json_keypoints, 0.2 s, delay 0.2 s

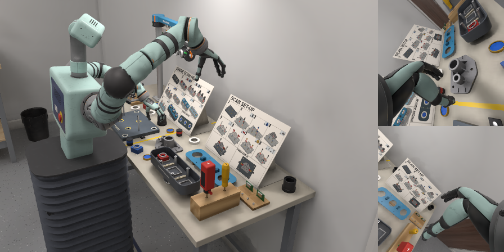R 391 -402 1323, 0 0 -100, 100 0 0, 81, tips 13 -10 103, 18 89 104, 3 90 105. L 408 115 927, 12 0 -99, -57 82 -7, 54, tips 12 -6 104, 17 -72 105, 3 -72 105. Base. Camera -279 -1419 1746, 45 77 -46, 87 -50 1
{"right": {"points": [391.0, -402.1, 1443.5, 340.8, -401.8, 1323.4, 441.4, -401.8, 1323.5], "thumb": [12.6, -10.4, 103.3], "index": [17.8, 89.0, 104.3], "middle": [3.4, 89.6, 105.3]}, "left": {"points": [392.8, 115.3, 1045.7, 386.6, 145.1, 923.9, 428.9, 84.9, 929.4], "thumb": [12.4, -6.0, 104.0], "index": [17.2, -72.2, 105.2], "middle": [3.1, -72.5, 105.0]}, "base": [0.0, 0.0, 0.000]}

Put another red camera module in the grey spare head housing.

{"right": {"points": [391.0, -402.1, 1443.4, 340.8, -401.9, 1323.4, 441.4, -401.9, 1323.4]}, "left": {"points": [428.8, 210.3, 1045.7, 410.4, 235.8, 924.2, 467.9, 189.7, 928.1], "thumb": [12.2, -5.7, 103.8], "index": [16.6, -72.7, 105.1]}, "base": [0.1, 0.0, 0.000]}
